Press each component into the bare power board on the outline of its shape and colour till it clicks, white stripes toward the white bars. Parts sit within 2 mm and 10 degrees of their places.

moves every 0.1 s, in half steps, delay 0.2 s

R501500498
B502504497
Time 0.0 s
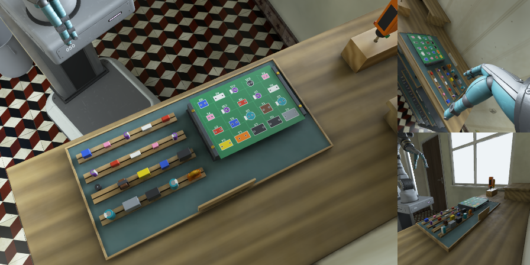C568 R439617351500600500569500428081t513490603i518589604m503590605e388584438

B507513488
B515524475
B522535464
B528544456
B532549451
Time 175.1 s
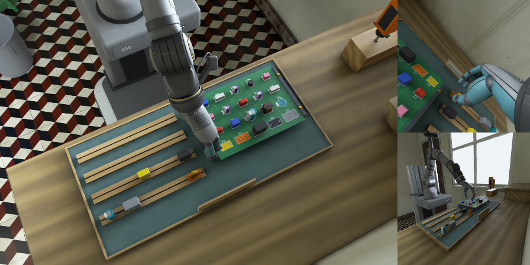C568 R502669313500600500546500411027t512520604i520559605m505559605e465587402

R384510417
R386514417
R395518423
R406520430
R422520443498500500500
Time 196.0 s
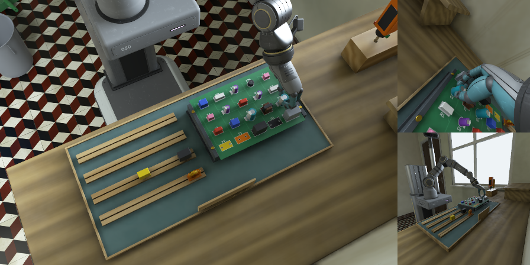C568 R553682348502600499544498410010t513528604i520550605m506551605e493598423

hold
hold
R496512497504502503500t502515495i498494498m500493498
R496500497t500499500i500501500m501500500
R496498497m500501500
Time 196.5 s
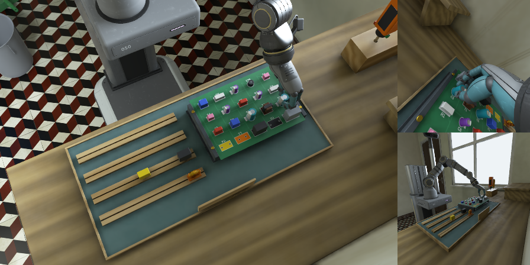C568 R553682349502600499544498410009t513528604i521549605m504551605e493598423

Rt500499500i500501500m500502500
Rt500499500i500501500m500503500
R495496497t500498500i500502500m500504500
R491474494t500496499i500503499m499505500
R480448488m499505500
R456430475t500498500
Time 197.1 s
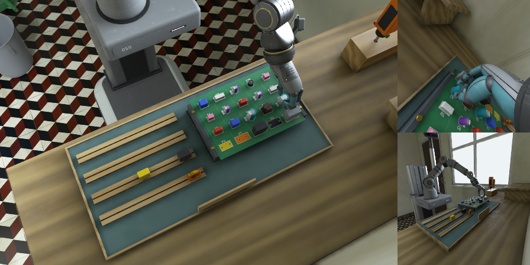C568 R553681349500600500543500410015t513525604i521552605m505553604e493598423

R428426461i500502500m501500500
R403438447i499502501m501499501
R388454438500498502500m501499501
R381472435
R379484432
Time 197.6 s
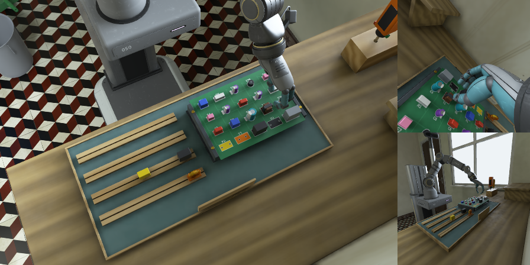C568 R543669343501600500543500410022t513522604i521556605m504557605e483591421

R377494432
R377500432
R377506432500498500500
R377510434
R377516434
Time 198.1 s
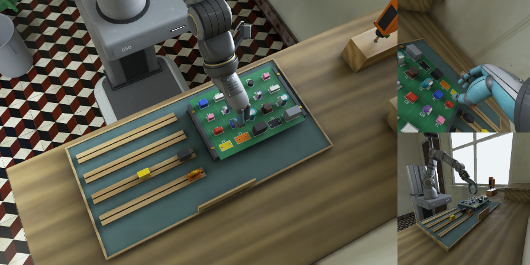C568 R517666329500600500544500410022t513522604i520557605m505556605e470585414

R377520432
R377524432e483512452
R379526434
R388530438
R399530444
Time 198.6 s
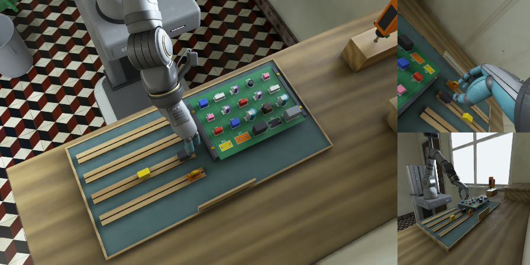C568 R492669315500600500545500411022t513522604i520557605m505556605e463585405

R419530455
R439526467
R463522480
R480520490
R493514494
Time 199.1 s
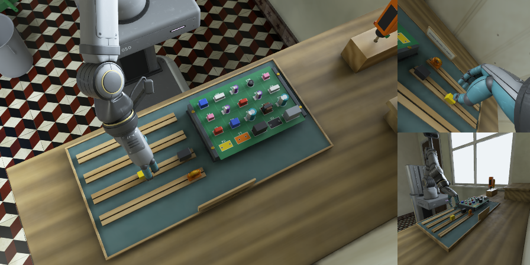C568 R473675304500600500545500411022t513522604i520557605m505556605e460589394

R496510497
hold
hold
hold
hold
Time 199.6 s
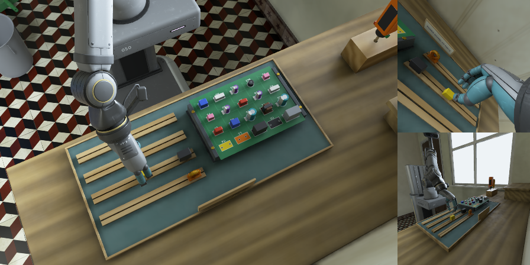C568 R470678303500600500545500411022t513522604i520557605m505556605e459590392

R500500500
hold
R502502500
hold
hold
R500500500
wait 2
R500510500500498500500
R500524500
R500538500
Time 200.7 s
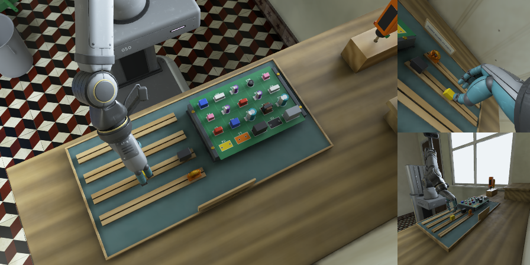C568 R470678303500600500545500411022t513522604i520557605m505556605e459590392

R498544500
R500542500
R498532500t500502500i500497500m501497500
R500520500t500504500i500495500m501495500
R500512500t500504500i500495500m500495500
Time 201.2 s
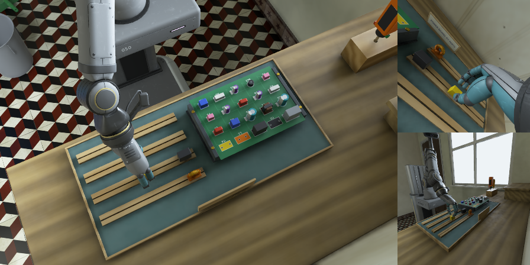C568 R470685303500600500546500411022t513522604i520557605m505556605e459592388

Rt500504500i500494500m500495500
Rt500504500i500494500m500495500
R498494498t500499500i500498500m500497500
R502484500t500504499i499498499m500498499
R515470505t501510497i499496498m499496498
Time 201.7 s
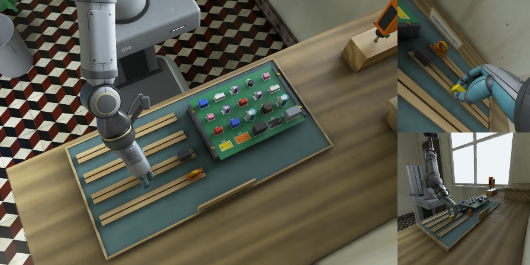C568 R470688303500600500546500411012t513526605i521550606m506550606e458593387

R538456514t501515495i499494497m499495497
R568454524t501513496i499494498
R596456532t501513496i498493498m500494497
R614466540
R622474544
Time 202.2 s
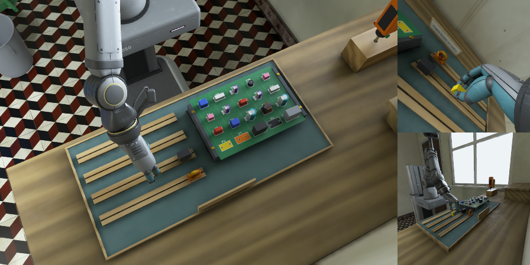C568 R476682305500600500546500411010t513527604i520550605m505550605e460591391

R624480544500502498500
R624486542e559504539
R615494538
R603500536
R580506529
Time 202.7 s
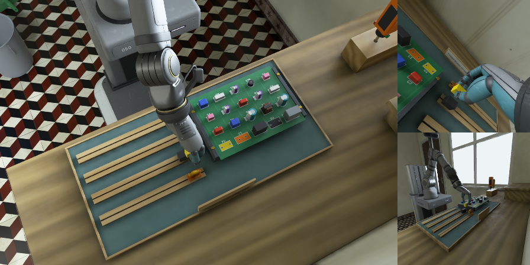C568 R500677314500600500545500411010t513527604i519549605m505549605e469589400

R559512522
R536514512
R517516506
R506512501
R500510500
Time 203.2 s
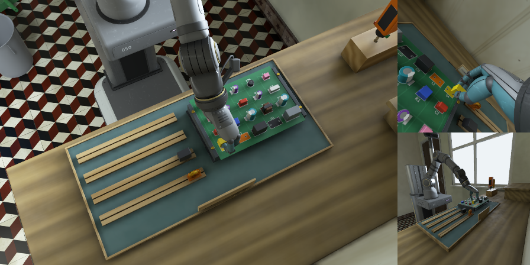C568 R517678320500600500545500411010t513527604i519549605m505549605e478591405

hold
hold
hold
hold
hold
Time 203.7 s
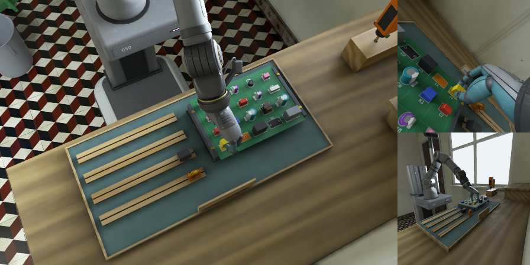C568 R518680320500600500545500411010t513527604i519549605m505549605e479592404

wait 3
R498502498500502500500
R501506496
R501508496
R500510498500502500500
R500510500
R500508500
hold
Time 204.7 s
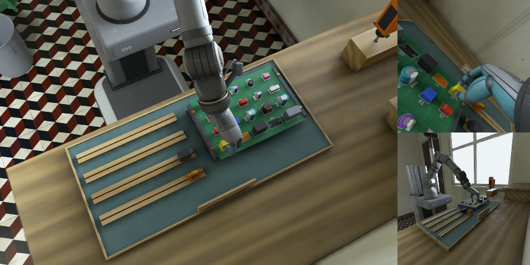C568 R518681320500600500544500410010t513527604i519549605m505549605e480592403

R498502500
hold
hold
R498506500t501516495i499492497m499492497
R498512500t502525490i498487495m499488495
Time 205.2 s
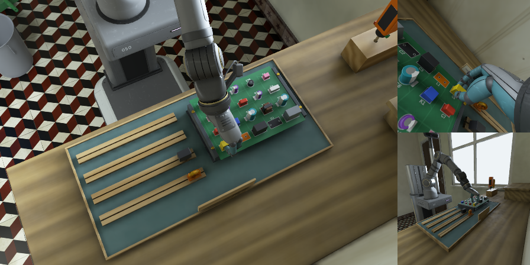C568 R518682320500600500544500410010t513527604i519549605m505549605e480593403

R498520500t503527488i498486494m499487494
R498528500t503528487i498485494m499486493
hold
R498526502t504527487
hold
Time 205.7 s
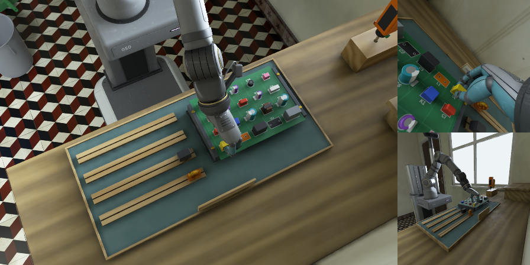C568 R518683320501600499544499410008t512528604i520548605m505549605e480593402

R498524502504500503500
hold
R498524502
hold
R498528502t505532484i495484493m501485492
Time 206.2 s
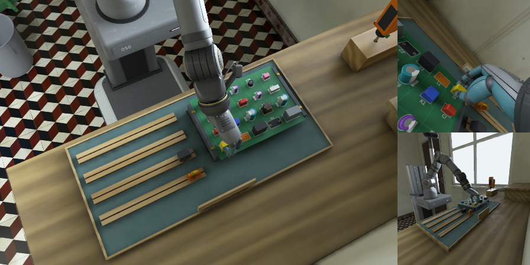C568 R518683319501600499543499410008t512528604i522548605m503548604e480593402

R498532502t505534482i495483492m501484491
R498536502
Ri498482492
hold
hold
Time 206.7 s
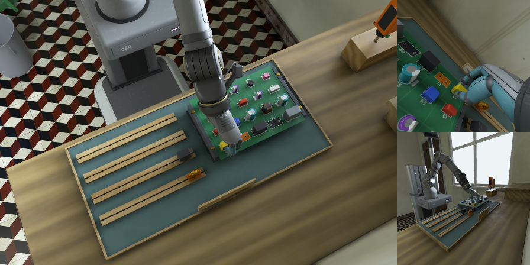C568 R518684319501600499544499410007t512528603i518548605m505548604e480593402

hold
hold
R499516504t502519493i497492497m500492497
R499502504t499500500i499500500m500499500
R500500502t500499500i500501500m500501500
R500500502t500498500i501501500
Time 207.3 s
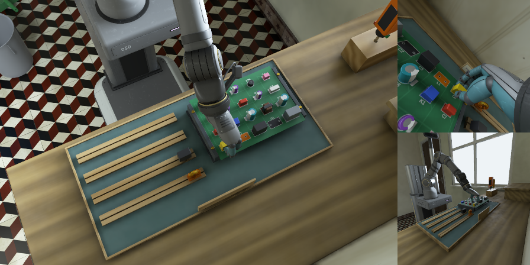C568 R518683319501600499543499410008t513527604i522548605m505549604e480593402

Rt500498500i501501500m500501500
R498496502t500498500i500502500m500502500
R494472499t500498500m499502500
R489444492t500499500i500502499m499502499
R469420471500498500500
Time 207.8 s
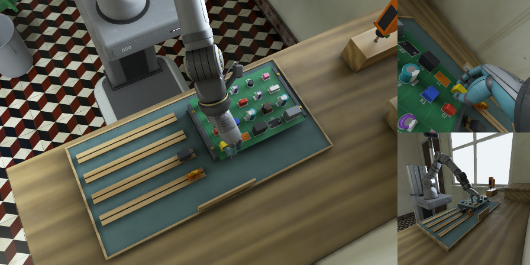C568 R518683320500600500544500410015t512524604i522552605m505552604e480593403

R445416450500496500500i500502500m501500500
R424442431500496500500i499502500m501501501
R417476426500496500500i498501501
R428508434m500501501
R443524447t500500501m500501501
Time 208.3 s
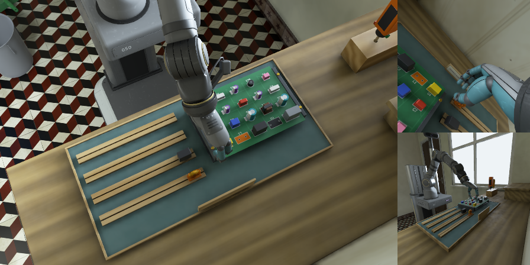C568 R509669312500600500545500411018t512524604i522554605m505553604e475590403

R464528468
R481524482
R491518492
R496512497
hold
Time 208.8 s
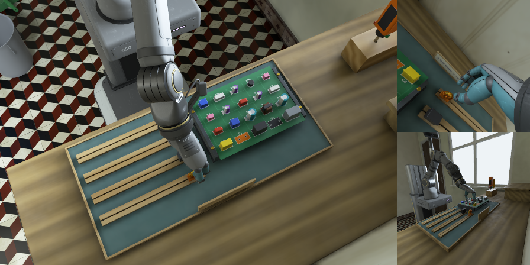C568 R499674303500600501546501411018t512523605i520554606m505555605e472593395

R500504500
hold
hold
hold
R498512500
R498526500500502500500
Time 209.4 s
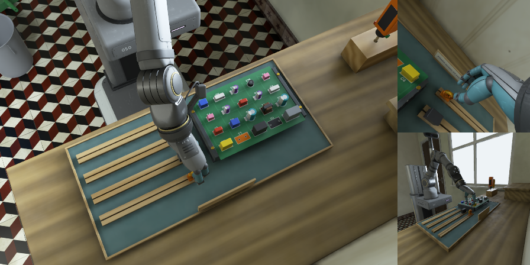C568 R499675303500600500546500411018t512524605i520554606m505555605e472593394

R498540500500504500500e509512488
R496544497e509514486
R498540498
R498532498t500504500i500496500m500497500
R500520500t500506500i500494500m500495500
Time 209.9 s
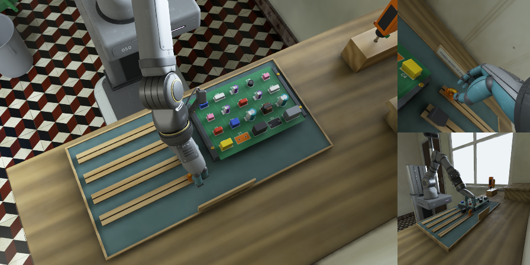C568 R499681303500600500545500410018t512524605i520554606m505555605e473595392

R500512500t500506500i500494500m500495500
Rt500506500i500493500m500495500
Rt500501500i499498500m500495500
R498496500t501506498i499496498m500498499
R500486502t502512496i498494497m500496497
